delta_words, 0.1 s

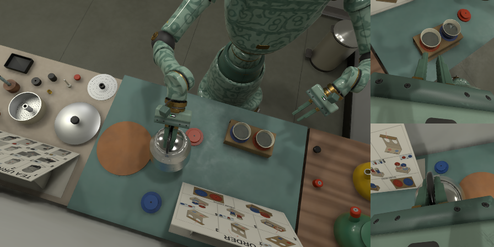R -18 776 204, -15 62 -77, -98 1 19, 11. L 465 836 336, -62 70 -36, -50 0 87, 19. Base. Camera 1019, 4 94 34, 100 -5 0

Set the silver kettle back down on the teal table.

R left 55 down 6 away 7 tipaway 3 cw 3 close 11 L right 0 B500500500
